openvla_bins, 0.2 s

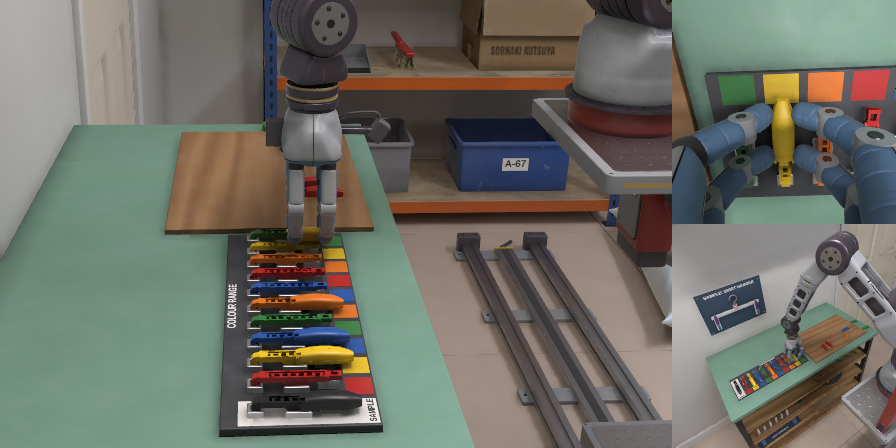R -31 4 1212, -3 92 38, 7 38 -92, 13, tips 18 -15 146, 18 14 147, -18 14 147, -18 -15 146. Base. Camera 511, 2 -92 -38

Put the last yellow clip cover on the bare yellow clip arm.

128 128 128 128 128 128 0 128 128 128 128 128 128 128 128 128 128 128 128 128 128 128
